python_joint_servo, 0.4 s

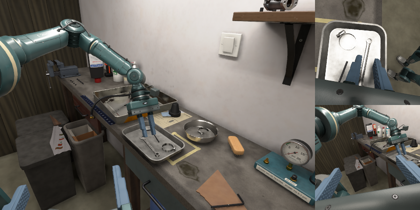R joints 31 28 -20 104 -58 83 -59, 385 -59 235, -31 95 -7, 95 31 2, 110. L joints -57 113 32 99 129 -39 123, 474 326 71, 25 -46 -85, -87 -49 1, 23. Torso joints 457. Camera 497 -241 445, 1 91 -42, 100 0 3
right.servo_j([0.549, 0.496, -0.348, 1.812, -1.012, 1.451, -1.031])
right.gripper.move(0.110)
left.servo_j([-1.001, 1.976, 0.559, 1.729, 2.258, -0.688, 2.154])
left.gripper.move(0.023)
torso.move(0.457)

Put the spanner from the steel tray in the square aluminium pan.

right.servo_j([0.548, 0.496, -0.348, 1.812, -1.012, 1.452, -1.033])
left.servo_j([-1.079, 2.018, 0.529, 1.695, 2.334, -0.597, 2.069])
left.gripper.move(0.019)
